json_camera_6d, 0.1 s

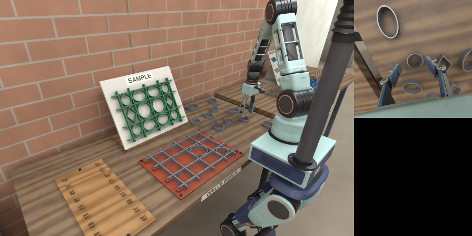R 417 -35 1309, 0 88 48, -75 32 -58, 80. Base. Camera 650, 0 -88 -48
{"arm": {"position": [0.417, -0.035, 1.309], "rotation": [0.665, 0.361, -0.654, -0.747, 0.318, -0.584], "gripper": 0.080}, "base": [0.000, 0.000, 0.000]}

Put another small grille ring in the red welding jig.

{"arm": {"position": [0.410, -0.019, 1.315], "rotation": [0.665, 0.361, -0.654, -0.747, 0.319, -0.584], "gripper": 0.080}, "base": [0.000, 0.000, 0.000]}
